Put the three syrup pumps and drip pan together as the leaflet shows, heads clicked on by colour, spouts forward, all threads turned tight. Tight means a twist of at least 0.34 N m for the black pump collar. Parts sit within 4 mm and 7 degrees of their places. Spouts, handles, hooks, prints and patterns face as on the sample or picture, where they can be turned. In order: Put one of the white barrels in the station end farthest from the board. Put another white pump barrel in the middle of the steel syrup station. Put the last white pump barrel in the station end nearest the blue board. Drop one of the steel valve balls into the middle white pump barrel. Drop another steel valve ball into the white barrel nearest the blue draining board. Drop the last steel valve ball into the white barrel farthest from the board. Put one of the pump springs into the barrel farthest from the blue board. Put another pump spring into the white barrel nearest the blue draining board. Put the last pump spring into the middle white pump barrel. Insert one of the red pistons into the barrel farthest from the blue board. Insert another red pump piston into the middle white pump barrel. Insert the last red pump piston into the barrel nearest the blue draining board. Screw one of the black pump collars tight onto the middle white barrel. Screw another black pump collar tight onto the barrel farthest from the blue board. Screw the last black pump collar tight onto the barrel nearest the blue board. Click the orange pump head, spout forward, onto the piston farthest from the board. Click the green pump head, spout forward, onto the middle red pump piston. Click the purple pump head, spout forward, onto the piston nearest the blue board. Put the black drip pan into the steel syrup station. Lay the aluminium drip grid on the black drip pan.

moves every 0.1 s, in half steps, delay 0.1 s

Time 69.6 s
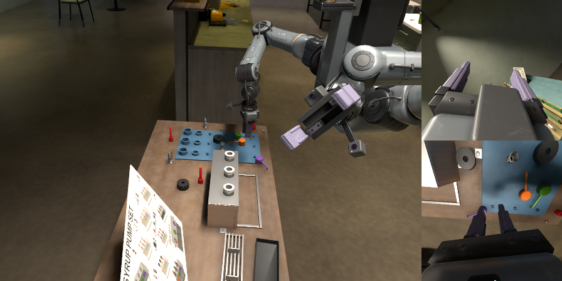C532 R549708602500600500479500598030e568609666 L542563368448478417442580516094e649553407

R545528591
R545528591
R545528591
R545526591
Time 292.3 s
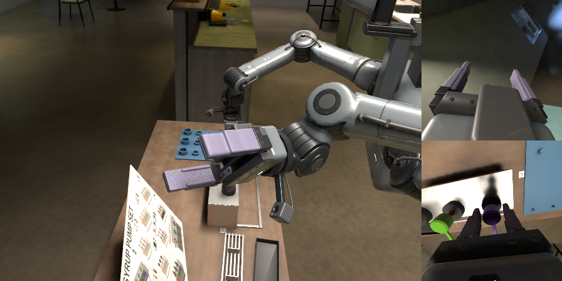C532 R526696556500600500506500600049e590596577 L495563339419478446453580538094e608554330

R498494499
R500484500
R502470497
R502456492
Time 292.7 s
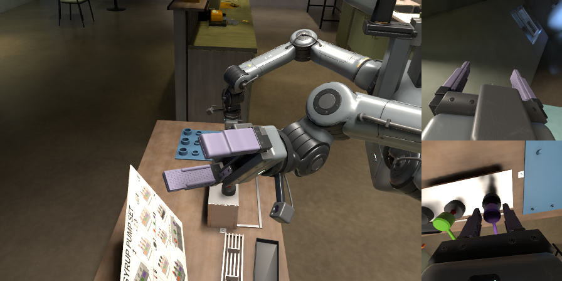C532 R526693556500600501506499600049e590595577 L495563339419478446453580538094e608554330

R504456486500498500474
R506470478498492499500
R511486467498486499500
R518494452500480500500
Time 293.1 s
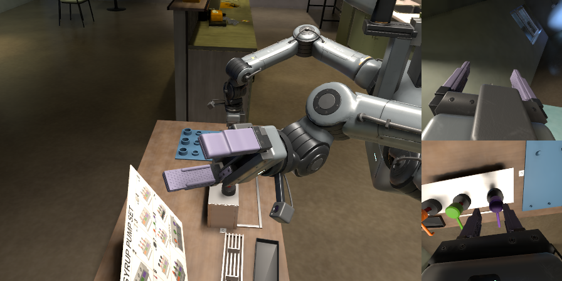C532 R527685551500600500500500600049e591590577 L495563339419478446453580538094e608554330

R524498435500472500500
R528500416500466500500
R531500407500464500500
R533502403500464500500e476488474
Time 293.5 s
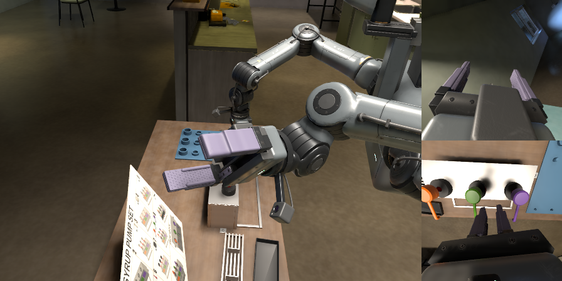C532 R533685534500600500476500597023e589589575 L495563339419478446453580538094e608554330

R533502403500464500500
R533500400498464499500
R532500402498464499500
R532504405500464500500
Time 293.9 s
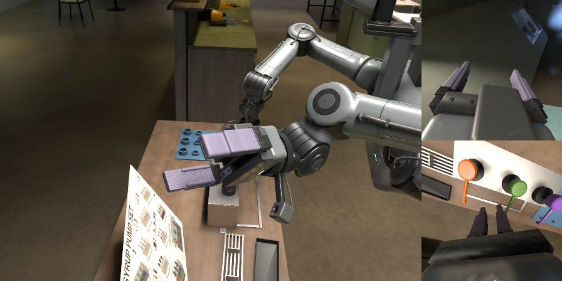C532 R541685512500600500450500587023e582587566 L495563339419478446453580538094e608554330

R533510408500462500500
R531516411498462499500
R530524413498464499500e463504438
R530536413500468500500e460514431
